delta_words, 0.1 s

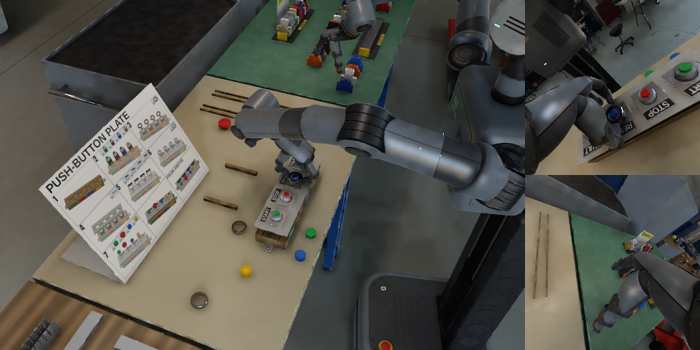R 213 839 1363, 0 100 0, -45 0 89, 96, tips 17 -13 122, 29 106 123, 6 107 125, -18 107 121. L 89 920 917, 1 100 -1, -94 1 35, 26, tips 17 -17 109, 26 -73 108, 6 -45 64, -14 -43 57. Base. Camera 991, 0 71 71, 100 0 0

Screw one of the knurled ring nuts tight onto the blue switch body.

R up 1 L left 1 away 1 ccw 28 open 1t500500500i500498500m500500506r500503506 B500500500
